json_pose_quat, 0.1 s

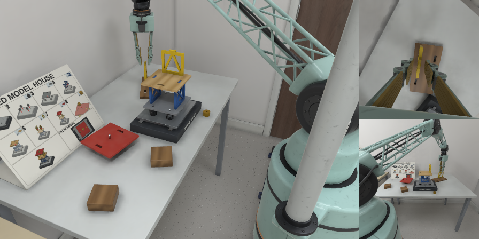R 1053 -190 141, 0 0 -100, -65 -76 0, 34. Base. Camera -131 674 722, 60 -57 -55, -69 -73 1
{"arm": {"position": [1.053, -0.190, 0.141], "rotation": [0.001, -0.939, 0.345, -0.001], "gripper": 0.034}, "base": [0.000, 0.000, 0.000]}

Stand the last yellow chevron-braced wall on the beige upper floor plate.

{"arm": {"position": [1.053, -0.190, 0.121], "rotation": [0.001, -0.939, 0.345, -0.002]}}
